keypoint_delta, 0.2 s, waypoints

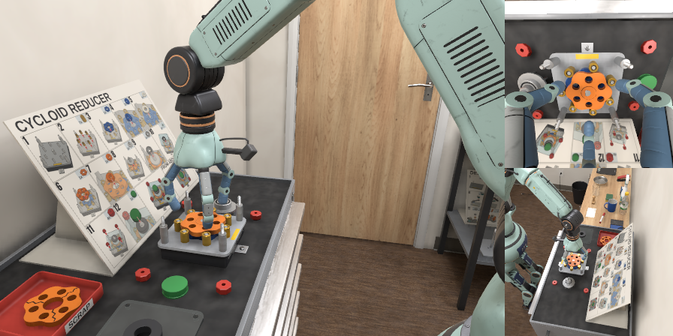R -93 334 639, 0 100 0, -69 0 -72, 87, tips 0 -48 146, 46 27 147, -46 27 146. Base. Camera 1380, 0 37 93, 100 0 0

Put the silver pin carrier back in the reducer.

R499488501497500494507500502t500500500i496497499m504497500 B500500500
